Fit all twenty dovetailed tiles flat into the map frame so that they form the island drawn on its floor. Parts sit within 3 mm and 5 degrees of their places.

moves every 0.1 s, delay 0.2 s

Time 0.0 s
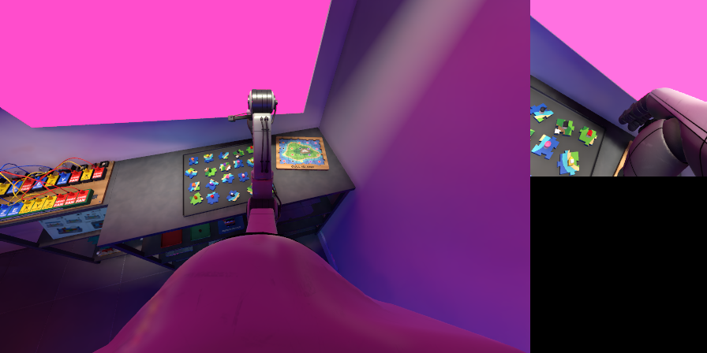C555 R489636404500600500489500599115t519487648i527625649m505626650r484626645e497640314 E493555

hold
Rm500498500
Ri497500500m500477498r500488501
Ri495500500m501448482r500451492
Ri493500499m502436455r502430465
Rm502454450r503440438
Rm502480464r504472445
Rm501495486
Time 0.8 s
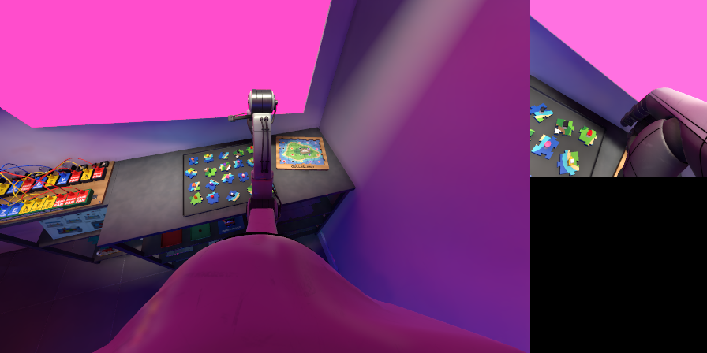C555 R489636404500600500489500599083t519487647i520622650m507558609r486554611e497640314 E493555

Rm500498492r500500491
Rm500500494
R500497500
R500490500e500491500
R500482500e500482500
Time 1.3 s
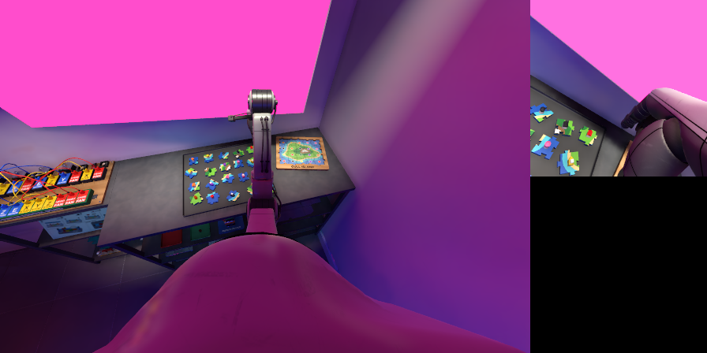C555 R489635404500600500489500599080t520487647i520621650m508553590r487548580e497639314 E493555

R500477500e500478501
R500477499e500478502
R500479500e500479501
R500485500e500482497
R500494500e500490496
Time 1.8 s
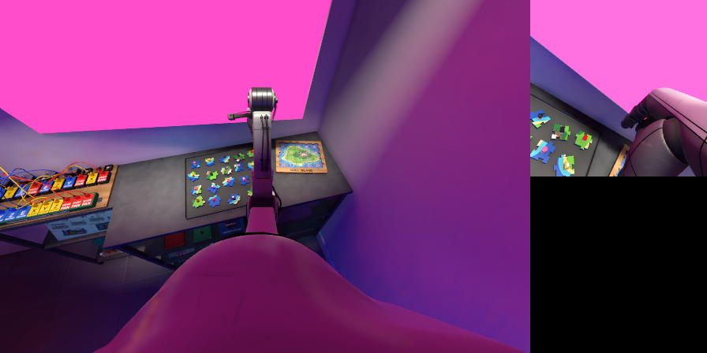C555 R489634404500600500489500599081t520487647i520621650m508553589r487548580e497640315 E493555

hold
hold
hold
hold
R498500497t500502500i500499500
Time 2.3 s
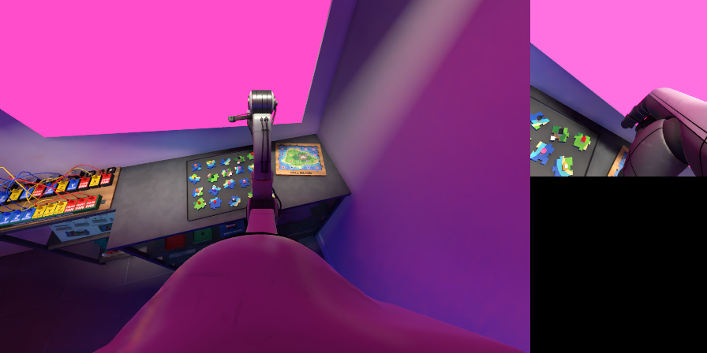C555 R489636404500600500489500599081t520487647i520621650m508553589r487548580e497640314 E493555

R494501493500499500500t500505501i500496500
R484504484500496500500t500508501i500493500
R474508474500493500500t500509501i500494499
R464513463501491500500t500510500
R457519456501490500500t500510500i500495499
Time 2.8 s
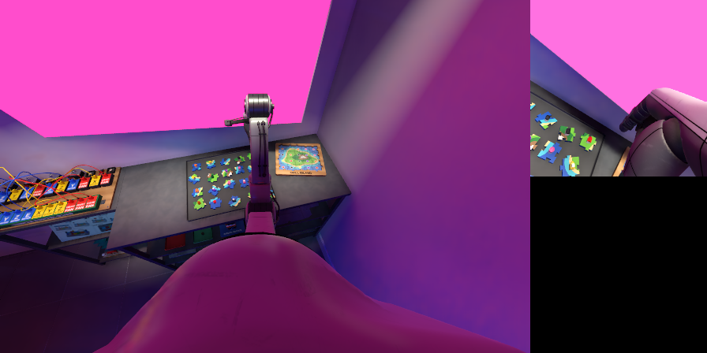C555 R483638397500600500483500599067t520495649i520611651m508553589r487548580e495644309 E493555

R454525453500489500500t500511500i500493500
R454531453500489501500t500511500i500491500
R454536453500489501500t500511500i500490500
R455539453499488501500t500510500i500489500
R454539453499488501500t500510500i500489500
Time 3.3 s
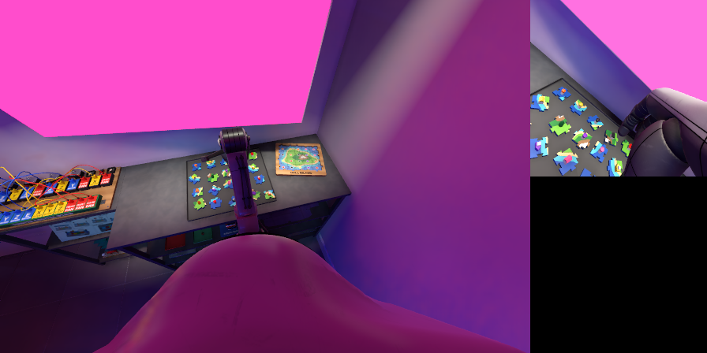C555 R458653372500600503464497593045t520512649i520600650m508553589r487548580e488658285 E493555

R454539453500489501500t500510500i500489500
R454537453500489501500t500509500i500495500
R454533453500489501500t500502500i500496500
R455527453500489501500t500503500
R457522455500489502500t500501499i500495499r500500499
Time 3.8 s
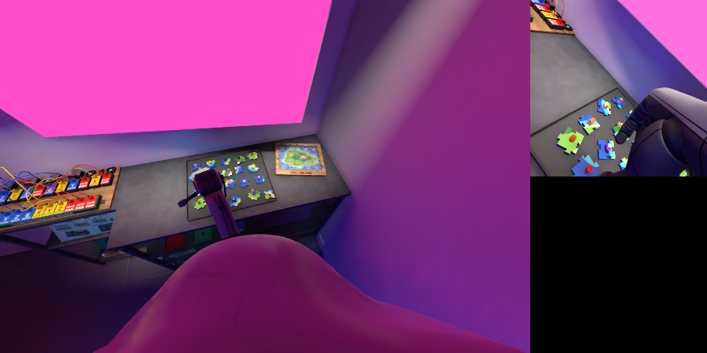C555 R432673346499600503445497583026t520525649i520587650m508553589r487548580e489665260 E493555

R462516462500490502500t500507499i500492499m500500498r500501497
R470510470500492501500t500499500i499500500m500500501r500501500
R481505481500495501500t500500501m500500501r500500501
R490503491
hold
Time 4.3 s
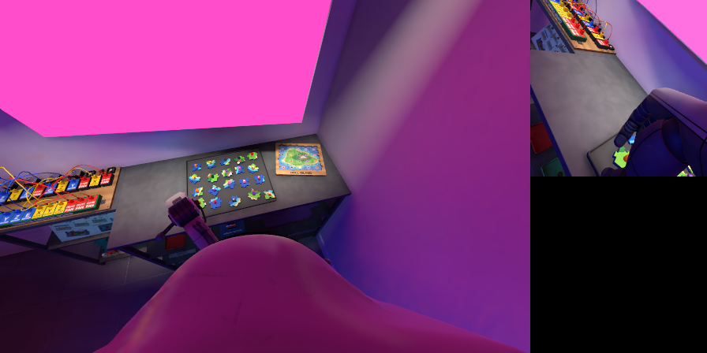C555 R413681327498600504432496573022t520527649i520584650m508553589r487549579e491666252 E493555

R499500500
hold
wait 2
B500500494
B500500483
B500500471
